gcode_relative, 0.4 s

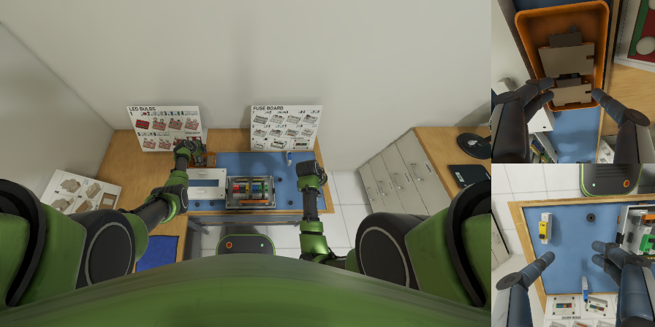R 391 -314 181, 0 0 -100, -6 100 0, 55, tips 0 -36 145, 12 36 146, -12 36 146. L 627 260 71, 3 -14 -99, 98 -19 5, 56, tips 0 37 145, 12 -37 146, -12 -36 147. Base. Head 0 63. Camera 96 0 1027, 45 0 -89, 0 -100 0

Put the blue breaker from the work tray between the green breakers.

T1 G91 G1 X92.3 Y13.0 Z7.5 A0.2 B0.8 C-12.4 S55.3
T2 G91 G1 X-50.9 Y-2.7 Z57.8 A2.0 B0.0 C-15.5 S101.2
T2 M100 (thumb) 0.0 25.7 0.0
T2 M100 (index) 0.0 -23.7 0.0
T2 M100 (middle) 0.0 -25.7 0.1
